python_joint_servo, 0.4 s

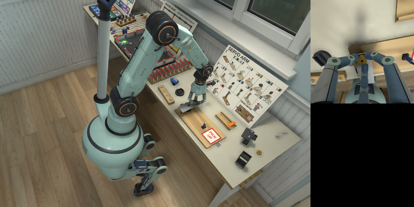R joints 1 11 120 0 37 123, 381 -10 819, 0 0 -100, -56 -83 0, 21, tips 0 -19 146, 18 4 146, -11 15 146. Torso joints 145. Base. Camera -189 -667 1734, 28 60 -75, 91 -41 2
arm.servo_j([0.025, 0.193, 2.100, 0.004, 0.644, 2.140])
arm.gripper.move(0.021)
arm.move_thumb(0.000, -0.019, 0.146)
arm.move_index(0.018, 0.004, 0.146)
arm.move_middle(-0.011, 0.015, 0.146)
torso.move(0.145)
base.move(0.000, 0.000, 0.000)

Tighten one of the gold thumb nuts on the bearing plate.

arm.servo_j([0.025, 0.194, 2.098, 0.003, 0.645, 2.142])
arm.gripper.move(0.028)
arm.move_thumb(0.000, -0.023, 0.146)
arm.move_index(0.021, 0.009, 0.145)
arm.move_middle(-0.017, 0.014, 0.145)
